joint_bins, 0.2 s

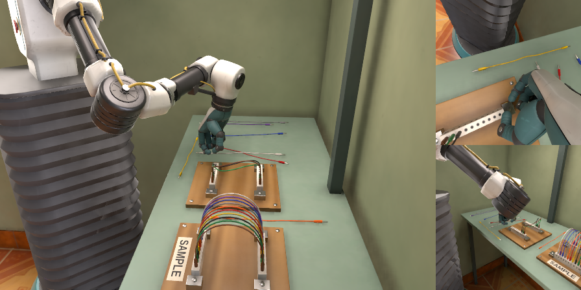R joints -11 53 119 64 -100 -62, 266 -406 46, -17 -46 -87, -3 88 -47, 8, tips 17 31 106, 18 64 108, 6 43 74, -10 40 66, -22 39 60. Torso joints 366. Base. Camera -226 -1154 513, 51 74 -44, 82 -57 -1

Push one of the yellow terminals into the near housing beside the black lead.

125 134 130 153 127 113 22 128 128 128 128 128 128 128 128 128 128 128 128 128 128 128 128 128 128 128
